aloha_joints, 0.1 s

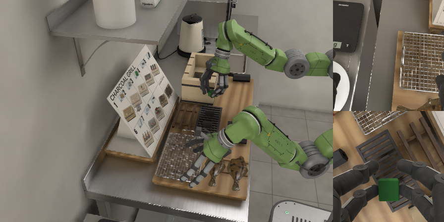R joints -18 23 55 45 71 -139 100, 603 46 1104, 13 35 -93, 94 -35 0, 21, tips 18 -18 147, 18 18 147, -18 20 147, -18 -20 147. L joints 31 5 35 98 54 -122 119, 567 430 1087, 63 14 -77, 21 -98 0, 126, tips 18 74 147, 18 -74 147, -18 -74 147, -18 74 147. Torso joints 770. Base. Camera 371 1105 1866, 29 -72 -62, -93 -36 -2
[0.543, 0.080, 0.608, 1.710, 0.948, -2.130, 2.081, 1.00, 0.018, 0.074, 0.147, 0.018, -0.074, 0.147, -0.018, -0.074, 0.147, -0.018, 0.074, 0.147, -0.307, 0.397, 0.965, 0.791, 1.246, -2.433, 1.738, 0.16, 0.018, -0.018, 0.147, 0.018, 0.018, 0.147, -0.018, 0.020, 0.147, -0.018, -0.020, 0.147, 0.770, 0.000, 0.000, 0.000]

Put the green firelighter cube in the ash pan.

[0.543, 0.080, 0.607, 1.710, 0.948, -2.130, 2.080, 1.00, 0.018, 0.074, 0.147, 0.018, -0.074, 0.147, -0.018, -0.074, 0.147, -0.018, 0.074, 0.147, -0.256, 0.392, 1.006, 0.777, 1.198, -2.423, 1.829, 0.16, 0.018, -0.019, 0.147, 0.018, 0.018, 0.147, -0.018, 0.012, 0.144, -0.018, -0.012, 0.144, 0.769, 0.000, 0.000, 0.000]
